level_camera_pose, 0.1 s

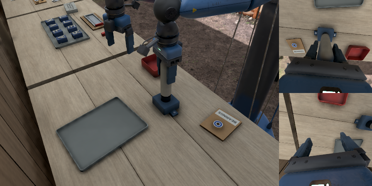R -103 422 742, 0 100 0, 76 0 -65, 94. L 59 446 575, 0 100 1, -43 -1 91, 48. Base. Camera 591, -5 67 74, 100 7 0
R474605436500600500576500435094 L515612394500600501457499591048 B500500500

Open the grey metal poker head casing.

L515611394500600501460499591008
